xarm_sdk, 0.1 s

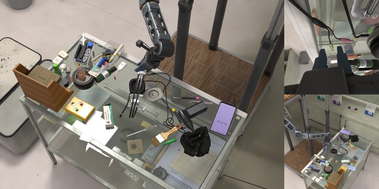R 141 559 29, 52 11 -85, -21 98 0, 25. Camera -490 1466 1495, 31 -45 -84, -84 -54 -2
arm.set_servo_cartesian([141.2, 558.5, 28.9, -179.7, 32.0, -168.0])
arm.set_gripper_position(226)

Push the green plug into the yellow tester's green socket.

arm.set_servo_cartesian([139.9, 560.4, 19.4, -179.9, 31.9, -168.0])
